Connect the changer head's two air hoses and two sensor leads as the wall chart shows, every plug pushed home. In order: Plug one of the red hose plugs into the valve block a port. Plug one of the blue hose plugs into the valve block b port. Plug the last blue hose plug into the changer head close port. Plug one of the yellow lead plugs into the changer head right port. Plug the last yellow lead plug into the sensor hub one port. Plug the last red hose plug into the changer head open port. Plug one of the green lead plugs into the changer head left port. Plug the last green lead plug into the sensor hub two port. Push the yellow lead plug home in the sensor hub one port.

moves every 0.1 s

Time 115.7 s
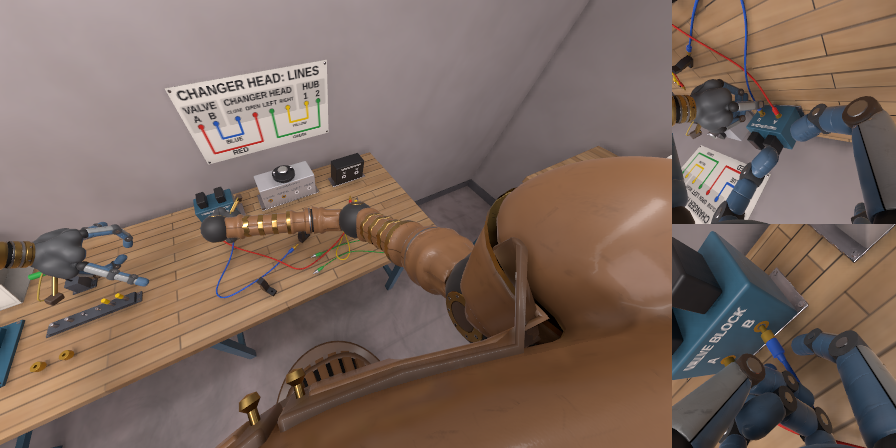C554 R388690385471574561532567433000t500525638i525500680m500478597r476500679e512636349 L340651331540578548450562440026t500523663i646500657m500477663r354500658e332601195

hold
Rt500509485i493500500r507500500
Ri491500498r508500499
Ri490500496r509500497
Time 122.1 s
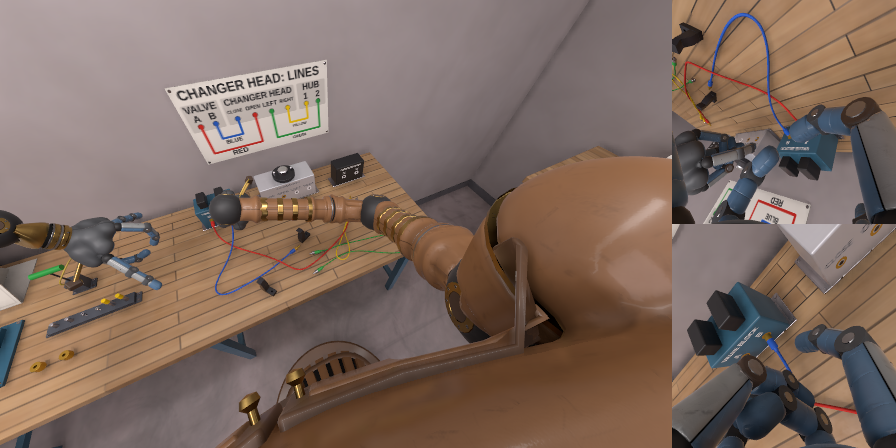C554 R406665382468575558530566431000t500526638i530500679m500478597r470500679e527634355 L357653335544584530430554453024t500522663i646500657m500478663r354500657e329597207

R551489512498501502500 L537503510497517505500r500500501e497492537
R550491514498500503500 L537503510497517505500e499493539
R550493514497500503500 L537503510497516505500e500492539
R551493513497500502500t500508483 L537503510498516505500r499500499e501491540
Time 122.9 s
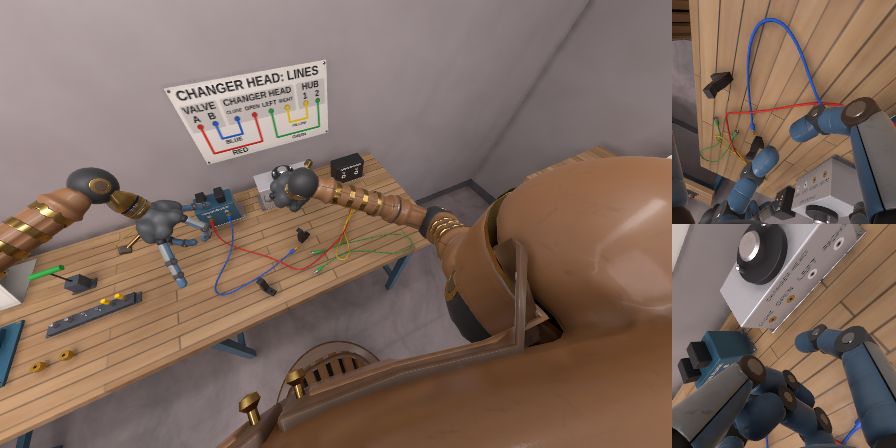C554 R449658394461575553524564427000t500526638i530500679m500478596r470500679e572640348 L388658343538593502408538494024t500522663i646500657m500478663r355500659e330589240

R550492513498500503500 L537503510500516506500
R550492513498500502500t500509485 L537504510500516506500
R550492514497500502500 L537504509501517506500e514493541
R549492514497500503500 L537504509501517505500e516491541
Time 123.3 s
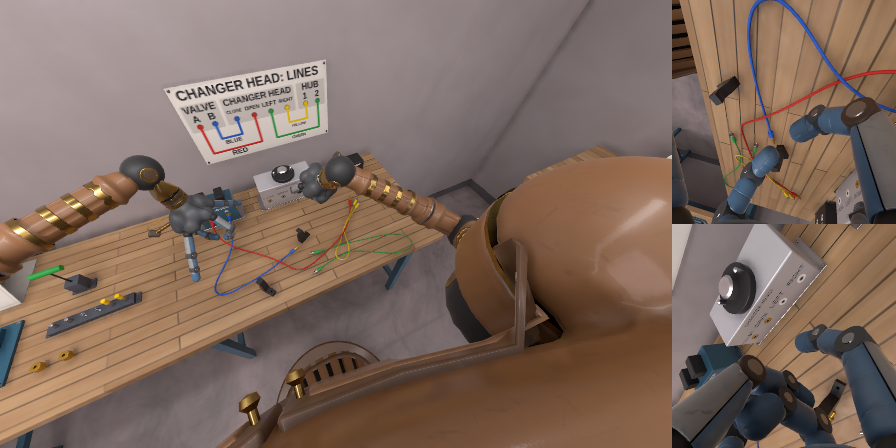C554 R471655401458575551521562425000t500526638i530500679m500478596r470500679e592639338 L404660348529596494406529519024t500522663i646500657m500478663r355500659e334586257

R550492513497500503500t500508483 L537503509501517505500
R550492513497500503500e534494476 L536503509502516506500
R549492513497500503500e531494477 L536505509503516506500
R548492513498500503500e530492478 L536506509503517505500
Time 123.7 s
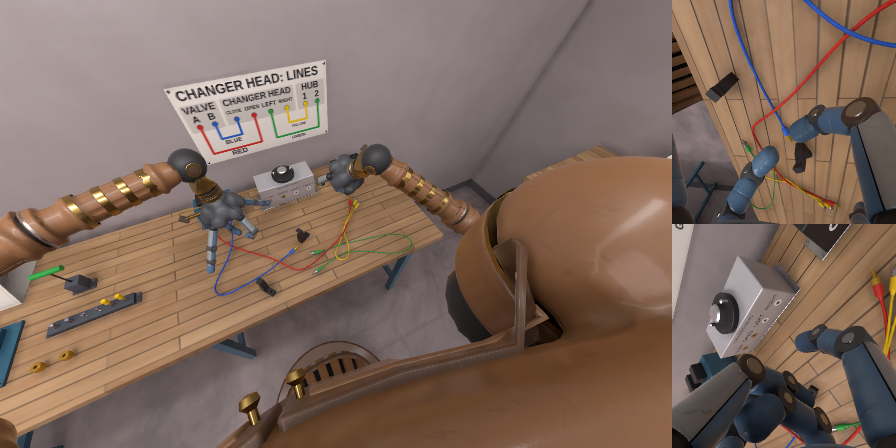C554 R493652407454575548518560422000t500526638i530500679m500478596r470500679e608636327 L420662352518598490412520544024t500522663i646500657m500478663r355500659e343584274

R548492513498499503500e528490479 L536507509503517505500
R547492513497499503500t500509484e525490481 L535508509504516505500
R542492511498500502500t500509485e520491484 L535510509504516504500
R536493509499500502500 L535512509504517504500
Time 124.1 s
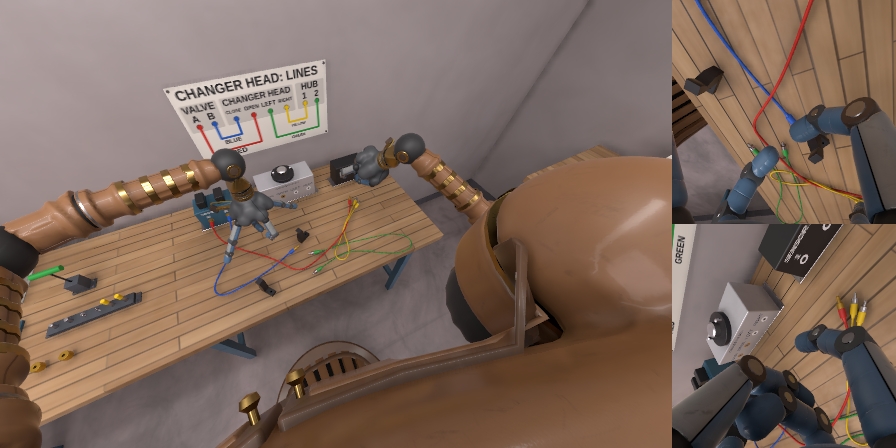C554 R512649412450574545516559421000t500526638i530500679m500478596r470500679e620632317 L435667357509599492426512566024t500522663i646500657m500478663r355500659e353583289

R527494507499500502500 L535513508505517504500
R520496505499500501500t500508483 L534514508505516504500e528503525
R510498501 L530513507504514503500e526501522
L526510506504512502500
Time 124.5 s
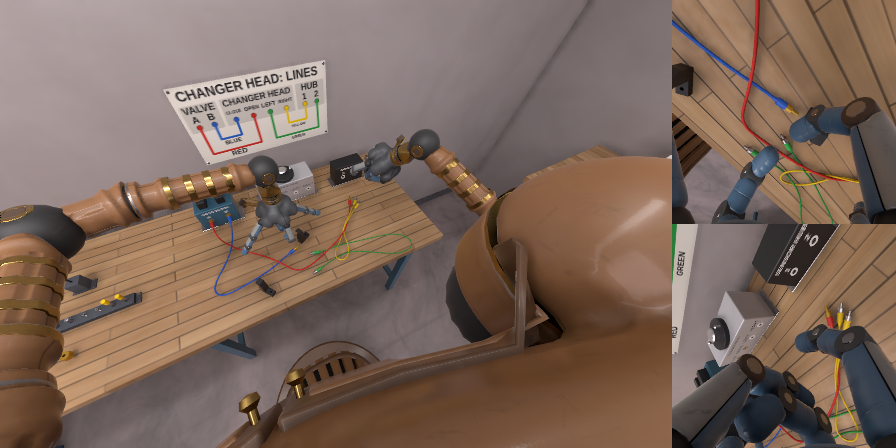C554 R519648414449574544515558420000t500526638i530500679m500478595r470500679e624630312 L449673361501600496443504582024t500522663i646500657m500478663r355500659e366584300

Rm500500508 L520508504504509501500
R499498499 L514505502503507501500
Rt500509485 L507502500
hold
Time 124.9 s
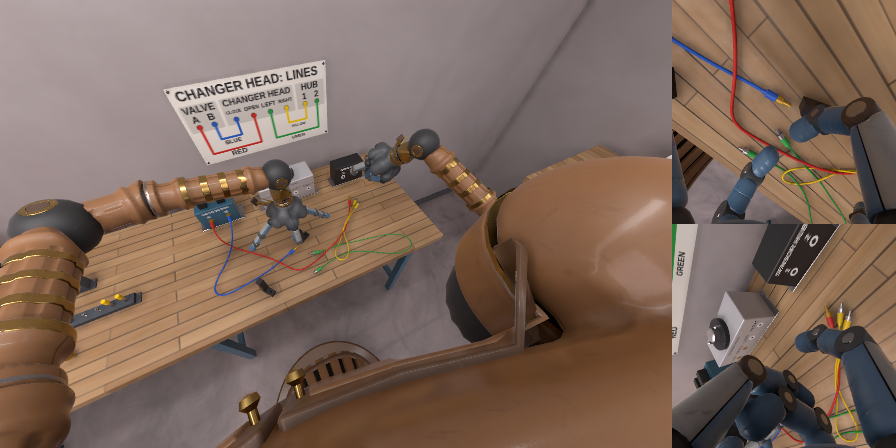C554 R519648415449574544515558420000t500526638i530500679m500478596r470500679e624630313 L455676362500600499450501587024t500522663i646500657m500478663r355500659e371585304

hold
R499499498t500508484
L500499499
hold
R499499498t500508484
R498499498 L499499498
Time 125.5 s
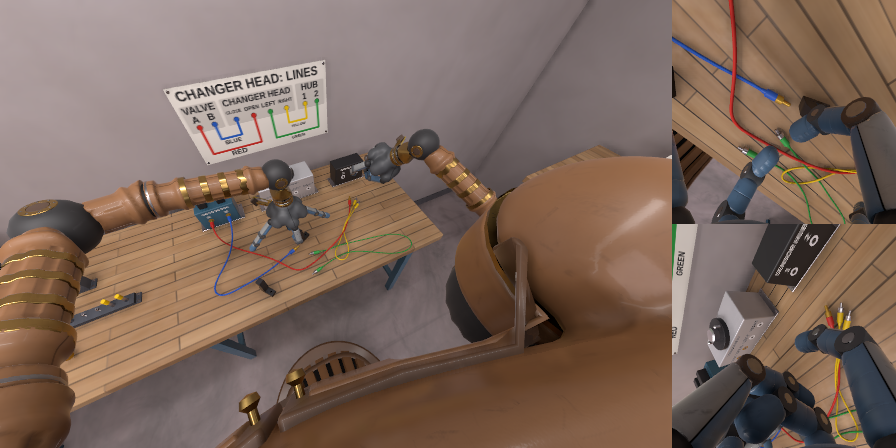C554 R519648414449574544515558420000t500526638i530500679m500478595r470500679e624630313 L455676363500600499450501587024t500522663i646500657m500478663r355500659e371585304

R498499498
Rt500508485
L499499499
hold
L498502498
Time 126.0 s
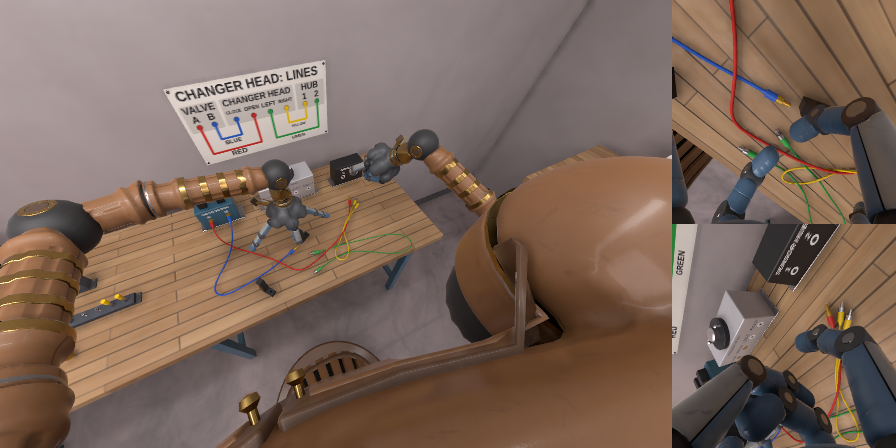C554 R519648414449574544515558420000t500526638i530500679m500478596r470500679e624631313 L455675363500600499450501587024t500522663i646500657m500478663r355500659e371585304

Rt500508484 L495509494500502500500
L493518492
L494527494501502500500e500513497
L496532496e502514498
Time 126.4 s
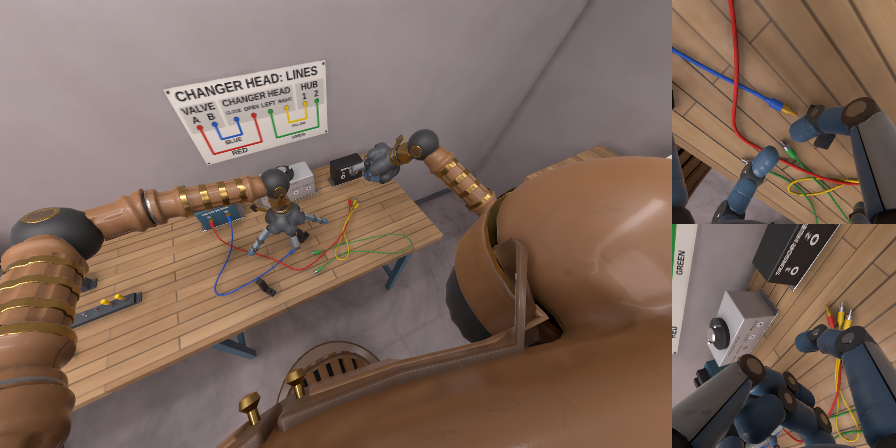C554 R519648414449574544515558420000t500526638i530500679m500478595r470500679e624631313 L453683361500600499453501588024t500522663i646500657m500478663r355500659e370589302

L498534497
Rt500508485 L500533498
L500529498
L499524498
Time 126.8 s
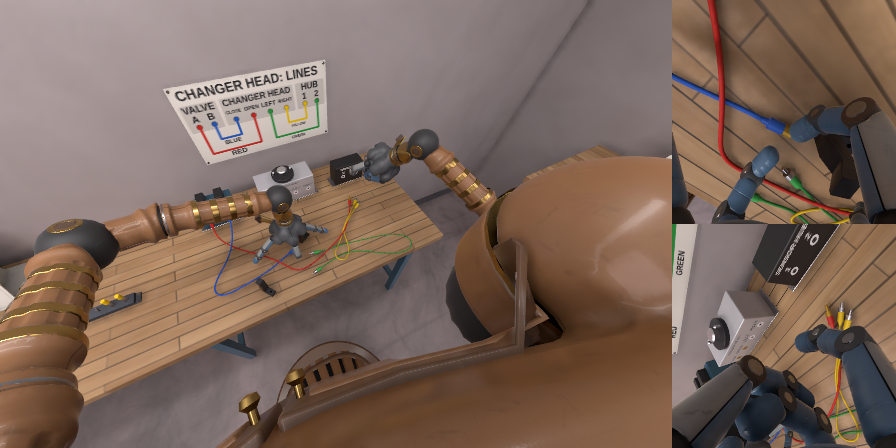C554 R519648414449574544515558420000t500526638i530500679m500478596r470500679e624630313 L452698360500600499453501588024t500522663i646500657m500478663r355500659e372597301

L499518499
Rt500508484 L500512499
hold
hold
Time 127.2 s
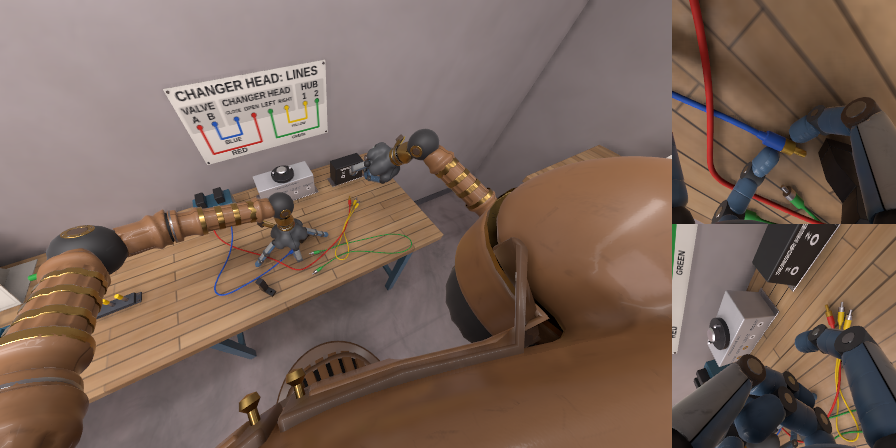C554 R519648414449574544515558420000t500526638i530500679m500478595r470500679e624630313 L452704360500600500453500588023t500521663i646500657m500479663r355500659e373600301

hold
Lt500496500m500504500r499500499
Rt500508485
Lt500495500m500505500
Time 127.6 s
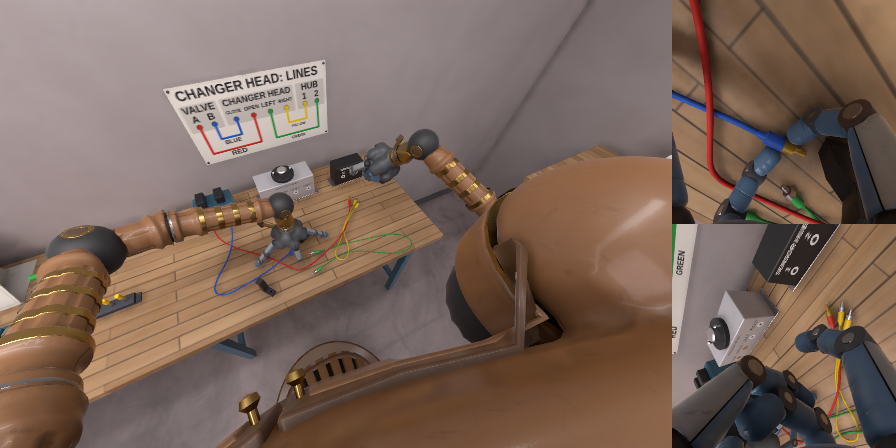C554 R519648414449574544515558420000t500526638i530500679m500478596r470500679e624630313 L452704360500600500453500588016t500518662i646500657m500482662r356500659e373600301

Lt500495500m500505500
Lt500495500
Rt500508484 Lt500496497i498500502m500507495r499500499
L499496499t500491491i494500505m500516486r502500502e501496502
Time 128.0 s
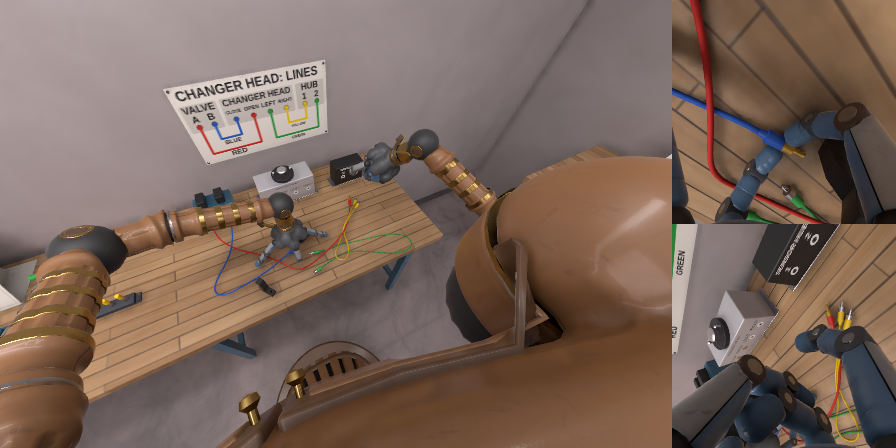C554 R519648414449574544515558420000t500526638i530500679m500478595r470500679e623630313 L452704360500600500453500588011t500515663i645500658m500484662r357500660e373600301

L499484499t500485486i493500506m500524478r506500505e498489503
L500469499i492500506r508500507e495482503
L500457498i492500506m499523482r508500506
Rt500508485 L498451498499500500500i492500506m498522483r507500505
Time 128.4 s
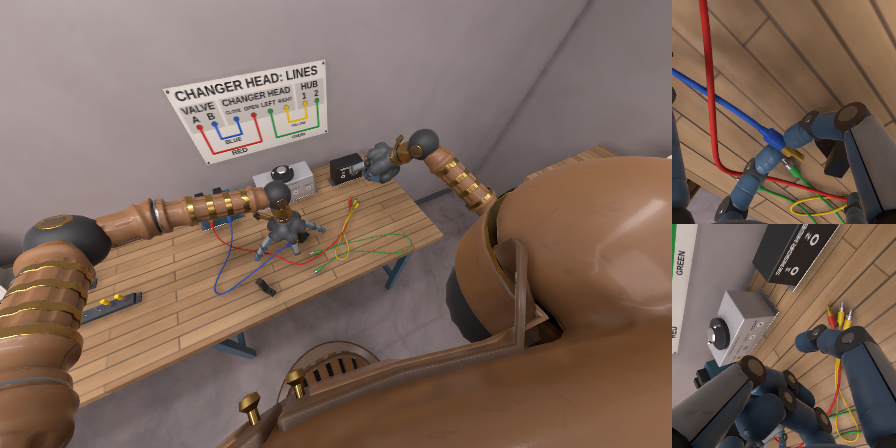C554 R519648414449574544515558420000t500526638i530500679m500478596r470500679e624630313 L452689360500600500453500588008t500514661i635500666m501486660r366500668e370593302

L496448499498498498500i492500505r506500504
L493452501497494497500i492500505r506500504e490480497
L488463501495489494500i492500505r505500503e487485493
Rt500508484 L483475502494486492500i492500505r504500502e485498488
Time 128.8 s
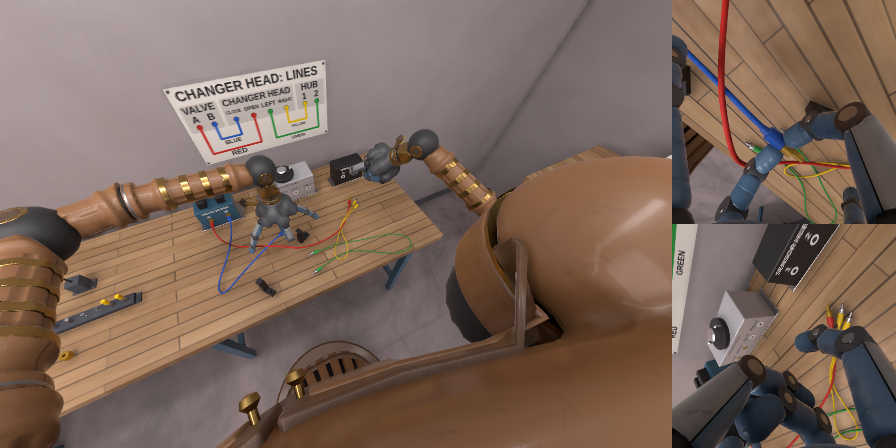C554 R519648414449574544515558420000t500526638i530500679m500478595r470500679e623630313 L448670361507600496443507582008t500514661i626500672m501486660r373500672e364584299

L481487502493486491500i492500504r503500502e486508486
R495499496 L482495501494486491500r504500502e487512485
R487500489499500502500 L483498501495485491500e486513483
R478500482499500504500 L483499501496485491500i496500501r502500501
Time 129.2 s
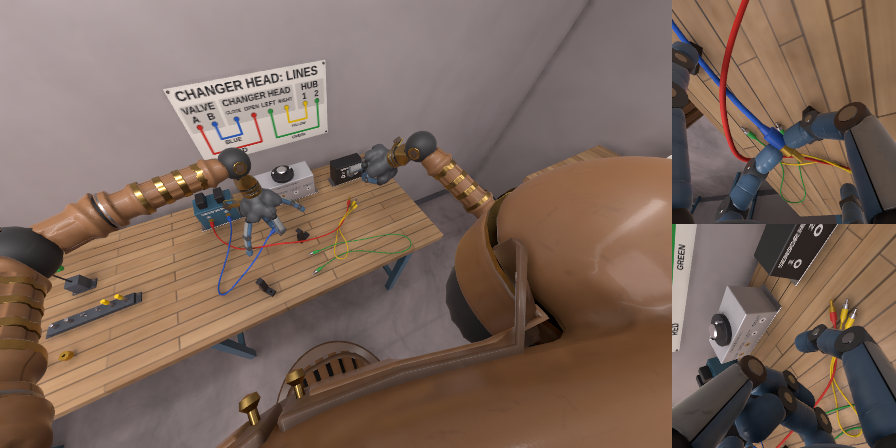C554 R515648411448573543514558419000t500526638i530500679m500478596r470500679e623632313 L441668362522597491428523565008t500514661i618500676m501486660r378500675e357588291

R469500477499500504500t500508485 L482499501497485491500r502500501
R463501473498501505500 L482498501497485491500
R461502471498501505500t500508485 L483498500497485490500
R461501471499500505500 L483499501498485490500
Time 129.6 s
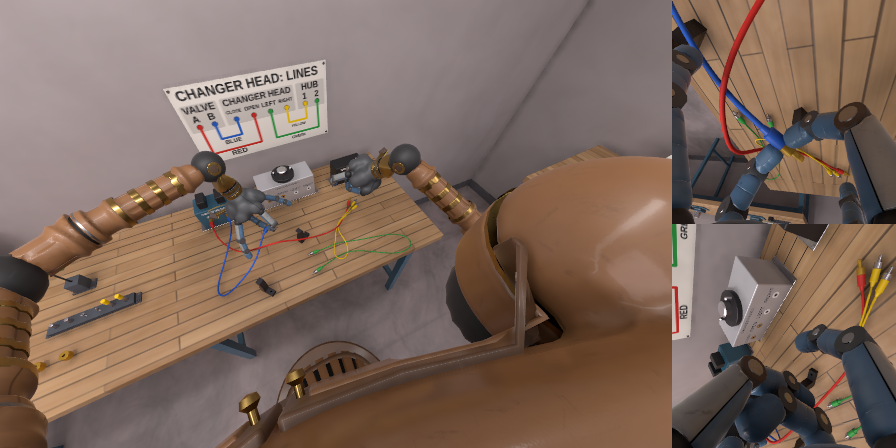C554 R499649400443570542509557418000t500526638i530500679m500478595r470500679e617639312 L435667363538592494419537546008t500514661i615500677m501486660r379500675e351595282

R461501471498500506500t500508484e478522498 L483499501499485490500t500485488m497521483r502500501e488514477
R460502470498500506500e475523498 L483498501499485491500
R460502470498500506500e475521498 L483498500499485491500
R461501471498500506500e474521498 L483499501500485490500
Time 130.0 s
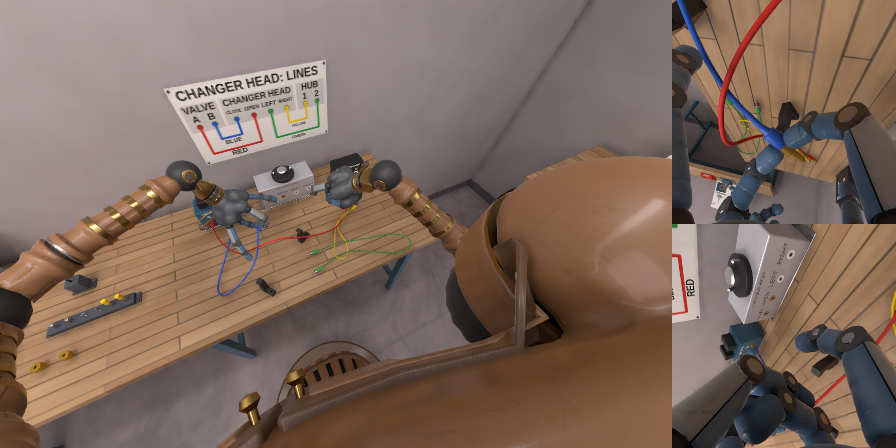C554 R481650387437566540503554416000t500526638i530500679m500478595r470500679e607649310 L428667364552586503417549526008t500514661i615500677m500486660r381500676e345601270

R460501470498500506500e473521497 L483499501501485490500
R460502470499501506500t500508485e471520496 L483499500501484491500
R461501471499501505500e470520494 L484498500502484491500
R461501471498500505500t500508485e469519493 L486498500502486491500
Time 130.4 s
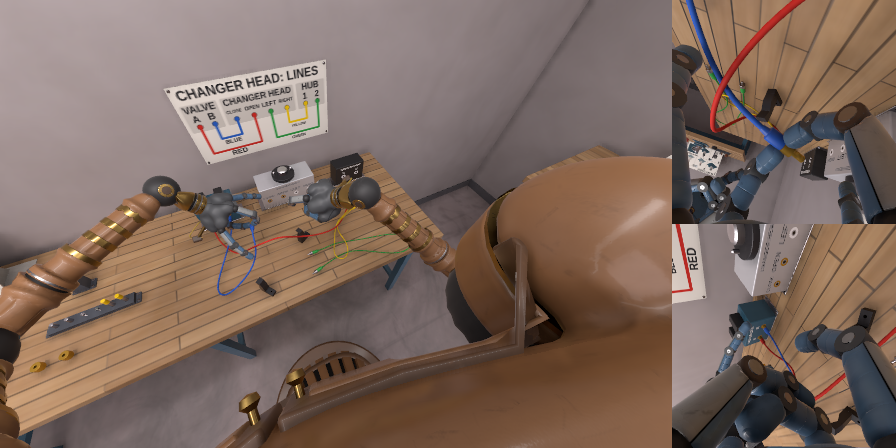C554 R463650375432561539498553415000t500526638i530500679m500478595r470500679e595658308 L421666366561577518421561507008t500514661i615500677m500486660r381500676e342610257

R461502471498500506500e469518492 L487499500502488492500
R461503471498501506500t500508484e469518490 L489499500502489494500
R462502471498501506500e468518489 L492499500501491495500
R464501473499500505500e470515488 L495499500501495497500
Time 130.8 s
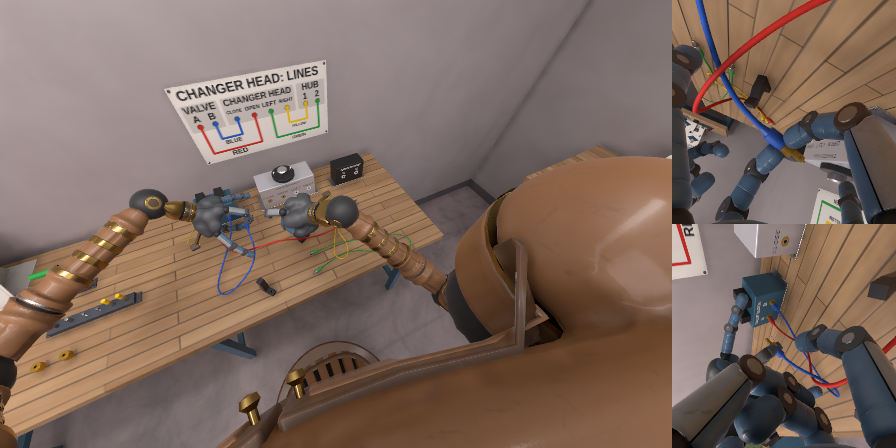C554 R446651362427556538493549413000t500526638i530500679m500478594r470500679e581666304 L417666367564571529427568497008t500514661i615500677m500486660r381500676e341616247

R469501476499500505500e473512488 L498499500501498499500
R475501480499501504500e478510489
R481501485499501503500t500508485e483508492
R488500490499500502500e489505495 L502499499
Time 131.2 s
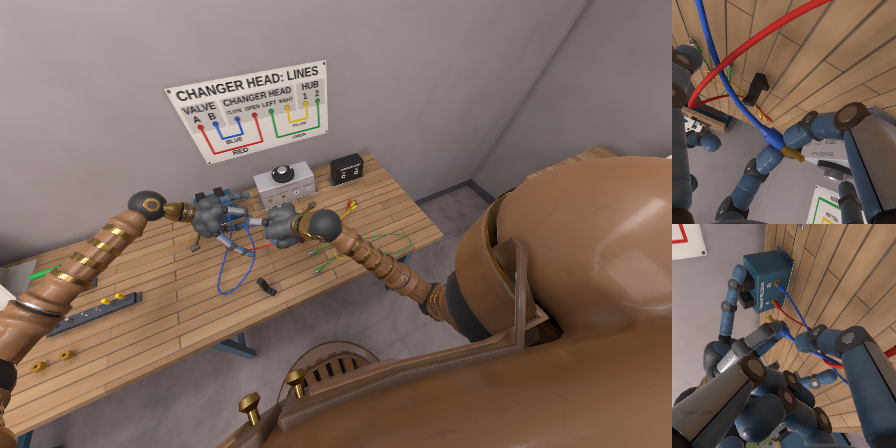C554 R435652355424553538489547413000t500526638i530500679m500478595r470500679e571671299 L416666367564570530427568496008t500514661i615500677m500486660r381500676e341617245

R495500494t500508485e495502497
Re499501499
Rt500508484
hold
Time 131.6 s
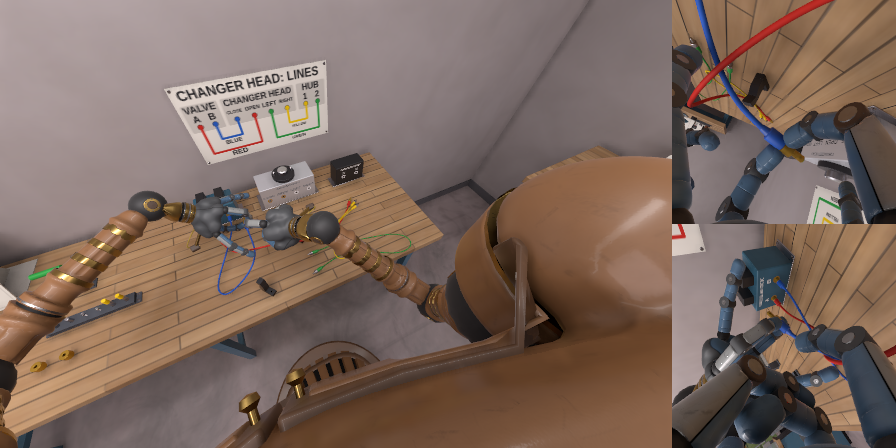C554 R434652354424553538490547412000t500526638i530500679m500478595r470500679e570671298 L416666367564570530427568496008t500514661i615500677m500486660r381500676e341617245

hold
hold
R502499500
Rt500508485 L502499499
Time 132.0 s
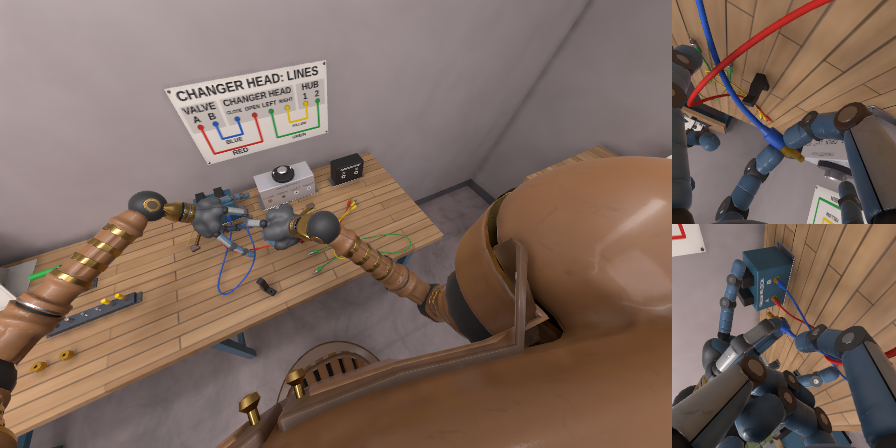C554 R434652354424553538490547412000t500526638i530500679m500478595r470500679e570671298 L416666367564570530427568496008t500514661i615500677m500486660r381500676e341617245

R502500500t500508486
Rt500508485
hold
R501499499t500508484
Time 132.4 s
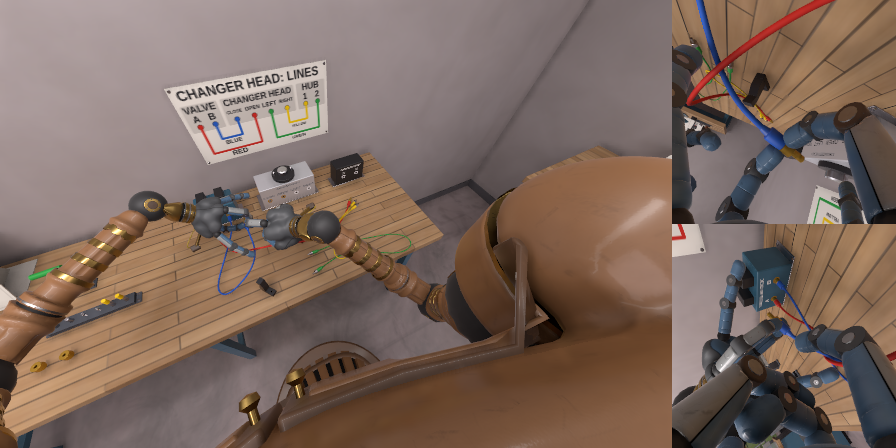C554 R434652354424553538490547412000t500527638i530500679m500478595r470500679e570671298 L417666367564570530427568496008t500513661i615500677m500486660r381500676e341617245

hold
hold
hold
hold
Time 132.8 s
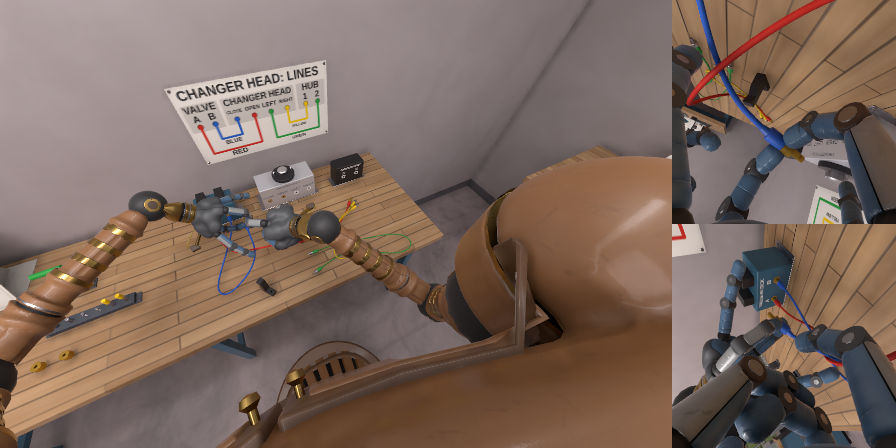C554 R434652354424553538490547412000t500526638i530500679m500478595r470500679e570671298 L417666367564570530427568496008t500513661i615500677m500486660r381500676e341617245

Rt500508485
Rt500508486
R500500499501500501500
R495505501504501502500t500508485
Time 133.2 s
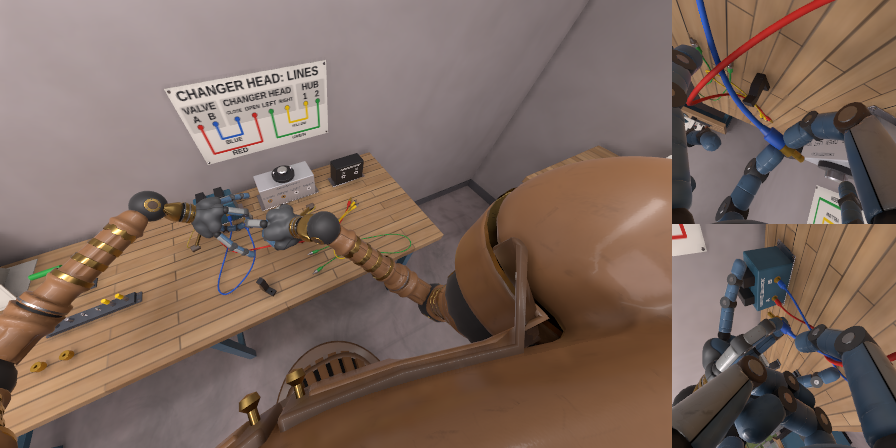C554 R434652354424552538489548413000t500527638i530500679m500478595r470500679e571671298 L417666367564570530427568496008t500513661i615500677m500486660r381500676e341617245

R490511503507502503500t500508484 Lt501485487m497521484r501500500
R484517505510502505500
R480520506512502506500e502503489
R479520507511502505500 Lt501485487m497521483r502500501
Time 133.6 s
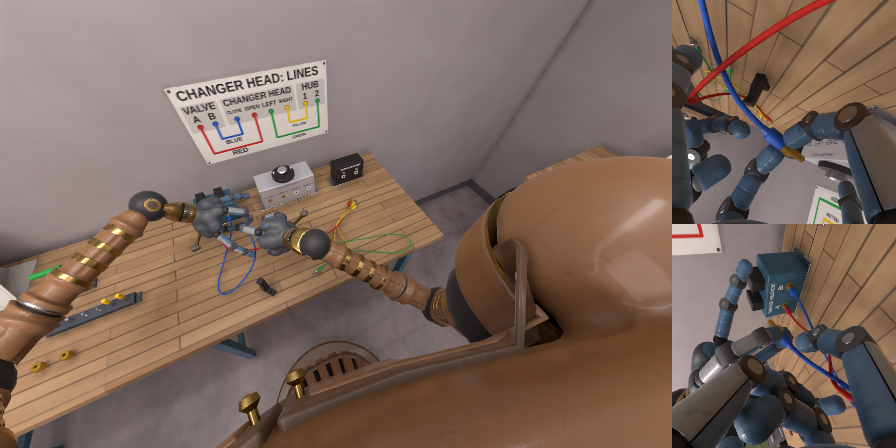C554 R425660357422540548483560422000t500526638i530500679m500478595r470500679e573671295 L416666367564571530427568496008t500513661i615500677m500486661r382500676e341617245

R478517508508502504500
R481512509504501503500t500508485
R487507508t500508486
R494503504
